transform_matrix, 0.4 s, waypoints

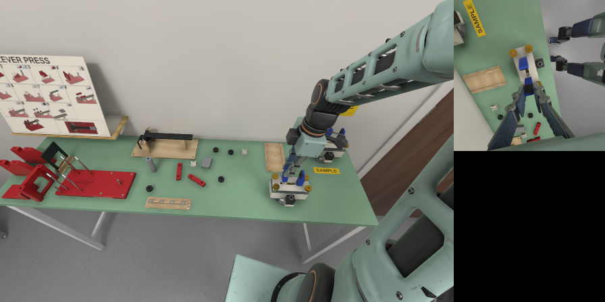R 397 64 185, -3 9 -100, -97 -22 1, 19. Base. Camera -7 157 712, 61 18 -77, 29 -96 0
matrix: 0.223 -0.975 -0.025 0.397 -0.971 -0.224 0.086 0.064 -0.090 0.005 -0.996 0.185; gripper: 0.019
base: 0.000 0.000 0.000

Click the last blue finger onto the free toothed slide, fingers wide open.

matrix: 0.222 -0.975 -0.022 0.396 -0.971 -0.223 0.090 0.064 -0.093 0.001 -0.996 0.182; gripper: 0.010
